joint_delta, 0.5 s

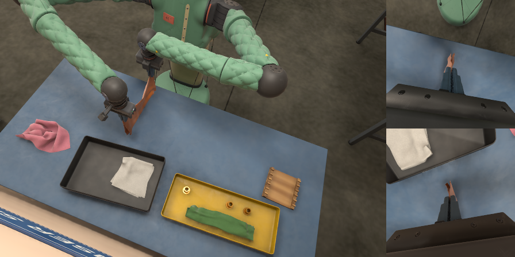R joints 114 25 -109 100 -70 78 69, 754 4 164, 0 0 -100, 0 -100 0, 3. L joints 109 33 -95 133 105 -83 98, 491 7 165, 0 0 -100, 1 100 0, 3. Torso joints 546. Base. Camera 1150 373 1089, -45 -8 -89, -35 93 9

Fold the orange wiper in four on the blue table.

R502494505494505505496497 L511506499501511501498497 B500500500
